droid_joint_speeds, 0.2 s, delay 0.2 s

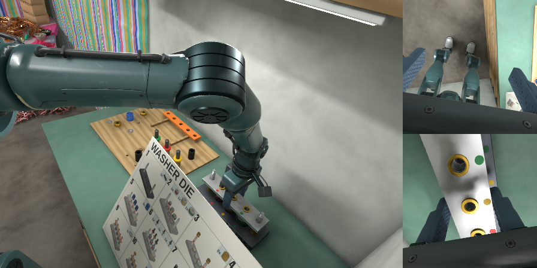R joints 64 112 -121 77 -58 41 -78, 68 -695 69, 1 0 -100, -43 90 0, 52. L joints 116 8 -92 75 114 -98 68, 457 -16 438, 0 0 -100, 0 -100 0, 110. Torso joints 487. Base. Camera -308 -421 637, 74 -28 -62, -26 -96 12

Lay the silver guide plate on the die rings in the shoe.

[0.05, -0.05, -0.09, -0.06, 0.06, -0.02, -0.09, 0.62, 0.00, -0.01, 0.00, -0.01, 0.00, 0.00, 0.00, 0.00, 0.000, 0.000, 0.000, 0.00]
